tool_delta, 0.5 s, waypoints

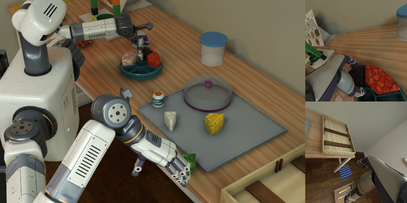R 11 823 825, 0 100 0, 100 0 -10, 96, tips 15 -12 123, 21 106 124, 4 106 125, -13 107 122, -28 104 102. L -47 1108 1875, 21 98 -5, -23 0 -97, 72, tips 15 -3 125, 23 -90 125, 6 -90 125, -10 -40 61, -22 -39 56. Base. Camera 1156, 0 59 81, 100 1 0

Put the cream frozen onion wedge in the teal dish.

R501500500 L534556456t500499500i500500500m500500500r500500504l500500504 B500500500
